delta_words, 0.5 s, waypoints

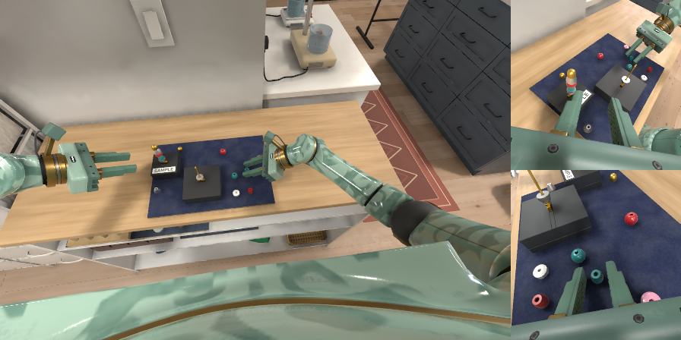R -25 594 362, -81 58 6, 6 -2 100, 28. L -319 451 294, 65 58 50, 60 1 -80, 34. Base. Camera 621, 0 86 52, 100 0 0

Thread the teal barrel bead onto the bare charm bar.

R down 1 tipaway 0 close 17 L right 0 B500500500
